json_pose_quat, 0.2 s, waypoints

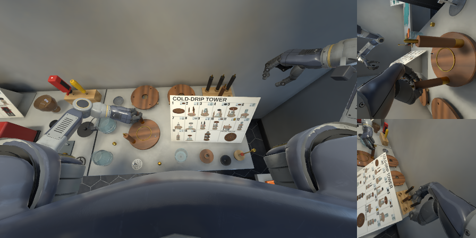R 402 -368 393, 4 3 -100, 77 64 5, 33, tips 15 23 125, 24 71 125, 6 71 125, -10 40 66, -22 39 59. L 412 211 138, 56 -43 -71, 59 81 -3, 16, tips 17 -34 123, 20 -66 125, 1 -63 125, -10 -42 56, -22 -42 51. Base. Head -3 66. Camera 93 -2 767, 41 -2 -91, -5 -100 0
{"right": {"position": [0.402, -0.368, 0.393], "rotation": [0.012, 0.425, 0.905, 0.021], "gripper": 0.033, "thumb": [0.015, 0.023, 0.125], "index": [0.024, 0.071, 0.125], "middle": [0.006, 0.071, 0.125], "ring": [-0.010, 0.040, 0.066], "little": [-0.022, 0.039, 0.059]}, "left": {"position": [0.412, 0.211, 0.138], "rotation": [0.358, 0.282, 0.881, -0.129], "gripper": 0.016, "thumb": [0.017, -0.034, 0.123], "index": [0.020, -0.066, 0.125], "middle": [0.001, -0.063, 0.125], "ring": [-0.010, -0.042, 0.056], "little": [-0.022, -0.042, 0.051]}, "base": [0.000, 0.000, 0.000], "head": [-0.051, 1.150]}

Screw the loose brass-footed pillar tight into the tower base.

{"right": {"position": [0.401, -0.368, 0.393], "rotation": [0.011, 0.425, 0.905, 0.022], "thumb": [0.014, 0.022, 0.125], "middle": [0.006, 0.070, 0.125], "ring": [-0.010, 0.040, 0.065], "little": [-0.021, 0.039, 0.059]}, "left": {"position": [0.411, 0.208, 0.139], "rotation": [0.345, 0.359, 0.851, -0.165], "gripper": 0.001, "thumb": [0.019, -0.073, 0.101], "index": [0.020, -0.040, 0.114], "middle": [0.005, -0.042, 0.112], "ring": [-0.011, -0.042, 0.056]}}
